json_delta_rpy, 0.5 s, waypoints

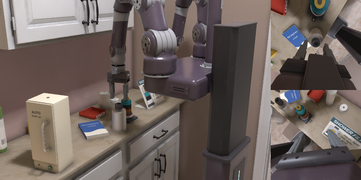R 371 -232 208, 32 44 -84, 80 -60 0, 77. L 366 65 163, -1 0 -100, -95 -32 1, 56. Base. Camera -566 1116 614, 60 -75 -29, -79 -62 -1

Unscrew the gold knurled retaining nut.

{"right": {"position": {"x": 0.4, "y": -0.2, "z": -0.1}}, "left": {"position": {"x": 18.5, "y": -40.9, "z": 2.6}, "rotation": {"roll": -0.6, "pitch": 0.1, "yaw": -40.0}, "grip": 0.57}}
